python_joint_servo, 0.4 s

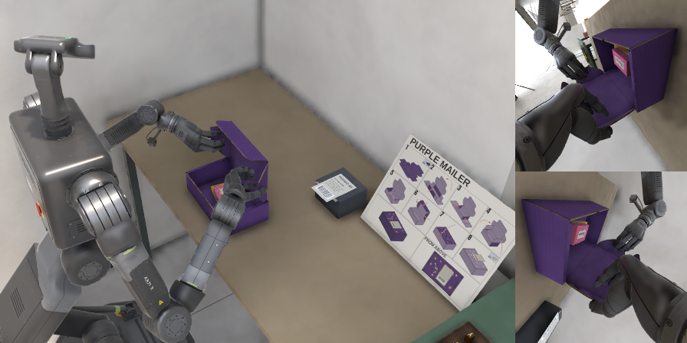R joints 10 24 -12 124 56 -56 -102, 471 -110 936, 92 17 -35, -20 98 -6, 33, tips 14 12 124, 21 53 126, 4 67 125, -12 70 122, -28 56 109. L joints 9 24 -10 124 57 -57 -104, 473 119 934, 92 -16 -36, 19 98 6, 27, tips 15 -17 125, 21 -50 125, 4 -69 125, -13 -71 122, -28 -55 109. Torso joints 289. Base. Camera -180 -1239 2166, 38 64 -67, 86 -51 0
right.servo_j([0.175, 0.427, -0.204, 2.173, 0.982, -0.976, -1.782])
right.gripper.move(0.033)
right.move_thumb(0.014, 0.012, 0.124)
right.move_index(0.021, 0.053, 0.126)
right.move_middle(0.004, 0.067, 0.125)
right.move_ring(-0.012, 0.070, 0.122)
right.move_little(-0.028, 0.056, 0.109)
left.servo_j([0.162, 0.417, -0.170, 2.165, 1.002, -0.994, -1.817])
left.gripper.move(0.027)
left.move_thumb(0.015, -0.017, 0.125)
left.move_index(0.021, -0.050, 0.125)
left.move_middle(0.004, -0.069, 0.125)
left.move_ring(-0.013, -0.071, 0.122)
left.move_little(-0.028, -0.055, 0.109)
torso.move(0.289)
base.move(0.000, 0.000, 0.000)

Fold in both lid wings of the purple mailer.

right.servo_j([0.176, 0.409, -0.230, 2.182, 0.945, -0.979, -1.765])
right.gripper.move(0.000)
right.move_thumb(0.020, 0.060, 0.108)
right.move_index(0.019, 0.033, 0.114)
right.move_middle(0.005, 0.055, 0.120)
right.move_ring(-0.012, 0.064, 0.121)
right.move_little(-0.028, 0.058, 0.109)
left.servo_j([0.159, 0.400, -0.193, 2.174, 0.973, -0.992, -1.804])
left.gripper.move(0.000)
left.move_thumb(0.019, -0.064, 0.107)
left.move_index(0.019, -0.027, 0.112)
left.move_middle(0.004, -0.053, 0.120)
left.move_ring(-0.012, -0.064, 0.120)
left.move_little(-0.028, -0.056, 0.109)
